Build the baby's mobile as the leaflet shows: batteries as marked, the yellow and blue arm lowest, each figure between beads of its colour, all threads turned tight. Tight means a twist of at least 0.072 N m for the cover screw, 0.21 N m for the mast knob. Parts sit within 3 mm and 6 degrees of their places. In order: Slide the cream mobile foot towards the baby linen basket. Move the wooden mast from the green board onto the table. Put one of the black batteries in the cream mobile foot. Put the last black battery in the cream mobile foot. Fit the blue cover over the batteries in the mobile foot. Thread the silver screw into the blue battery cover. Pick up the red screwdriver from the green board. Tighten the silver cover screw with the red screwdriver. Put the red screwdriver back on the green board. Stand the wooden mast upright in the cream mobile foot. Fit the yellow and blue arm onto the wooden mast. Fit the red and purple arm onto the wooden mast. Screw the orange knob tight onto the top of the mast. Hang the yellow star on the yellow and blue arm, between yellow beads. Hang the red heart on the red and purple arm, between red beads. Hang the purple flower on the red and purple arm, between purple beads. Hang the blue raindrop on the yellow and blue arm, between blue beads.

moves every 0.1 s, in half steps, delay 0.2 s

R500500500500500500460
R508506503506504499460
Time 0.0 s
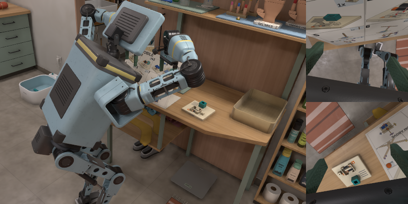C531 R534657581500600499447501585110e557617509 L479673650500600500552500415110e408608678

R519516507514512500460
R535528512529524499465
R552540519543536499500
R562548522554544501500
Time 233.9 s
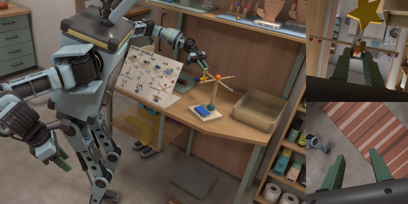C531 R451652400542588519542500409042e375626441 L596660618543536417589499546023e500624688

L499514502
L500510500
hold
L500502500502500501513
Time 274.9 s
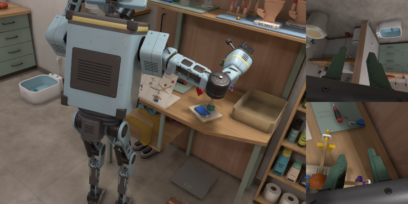C531 R616645618479563575562449560037e589628512 L460637688480574564405501469036e398573662

R483562595492468476500
R478574588484464473500
R472582582479460470500
R468584577477458469500e525450618
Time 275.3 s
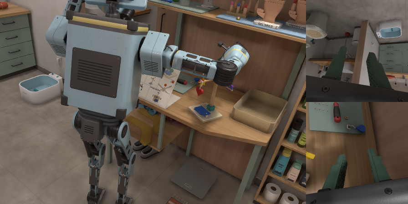C531 R613658639474571565535445575037e598619532 L460637688480574564405500469036e398573663

R466586573475456468500
R466580569477452465500
R461586565477446462500
R462578568481444459500
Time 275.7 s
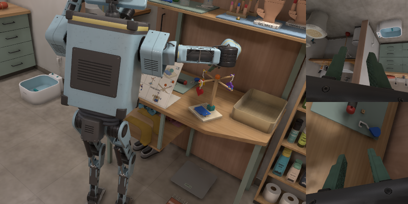C531 R607674653474585545500454589037e602611552 L460637688480574564405501469036e398573662

R459570569485442455500
R460562567489440453500
R463550566489444453500e461514600
R467540564490450456500e458520589
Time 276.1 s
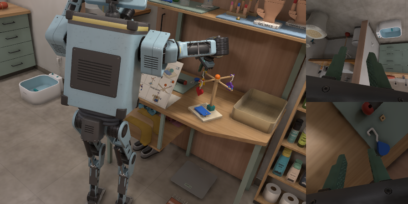C531 R598691667488596524450473582037e598609580 L460637689480574564405500469036e398573662

R474528552492462464500
R483516534494476475500
R492506516497490489500
hold
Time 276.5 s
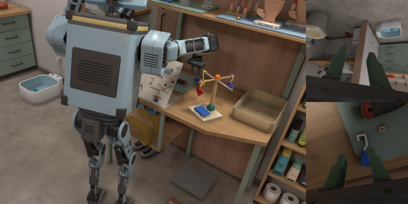C531 R591699680511598517420499560037e588612601 L460637689480574564405500469036e398573662

hold
hold
R501510503504500498500
R498524506509500494500
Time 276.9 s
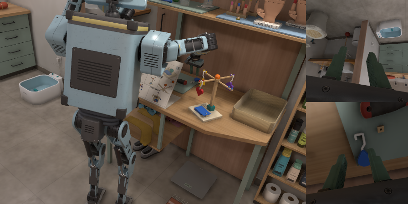C531 R591699681512598517419500559037e587612602 L460637688480574564405500469036e398573662

R496542507511500490500e501526498
R495550508514500490500e501534498
R497552508511502493500
R498546506508500495500
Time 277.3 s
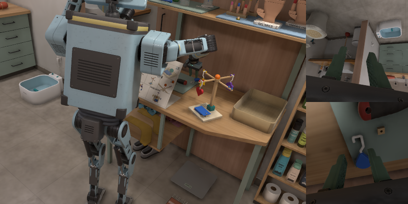C531 R590707682518595524420500559037e588617602 L460637688480574564405500469036e398573662

R501540503505500496500
R500532500
R500522500
R500514500
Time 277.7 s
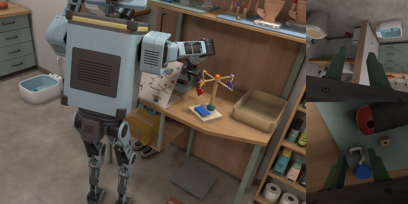C531 R590715683521594527420500560037e586621603 L460637688480574564405500469036e398573662

R500508500
hold
R500502500
hold
R500502500500500500492
